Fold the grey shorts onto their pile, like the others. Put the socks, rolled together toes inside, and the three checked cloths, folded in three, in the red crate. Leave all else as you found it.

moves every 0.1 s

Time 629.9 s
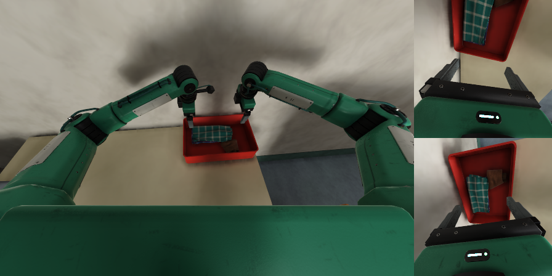C555 R541626376498598520512520403110e619581313 L481626371498598520506520402110e400596323 E500554

hold
hold
hold
hold
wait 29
done
